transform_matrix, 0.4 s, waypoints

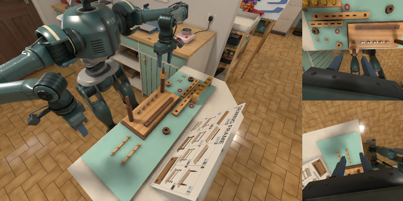R 372 -370 243, 0 0 -100, -100 1 0, 42. L 381 146 256, 0 0 -100, -26 -97 0, 54. Base. Camera 762 -433 712, -43 52 -74, 78 62 -2
right matrix: -0.007 -1.000 0.001 0.372 -1.000 0.007 0.001 -0.370 -0.001 -0.001 -1.000 0.243; gripper: 0.042
left matrix: 0.966 -0.259 0.002 0.381 -0.259 -0.966 -0.003 0.146 0.003 0.003 -1.000 0.256; gripper: 0.054
base: 0.000 0.000 0.000

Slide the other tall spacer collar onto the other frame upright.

right matrix: -0.007 -1.000 0.000 0.372 -1.000 0.007 0.000 -0.370 0.000 0.000 -1.000 0.242
left matrix: 0.984 -0.178 -0.005 0.379 -0.178 -0.984 -0.004 0.212 -0.004 0.005 -1.000 0.247
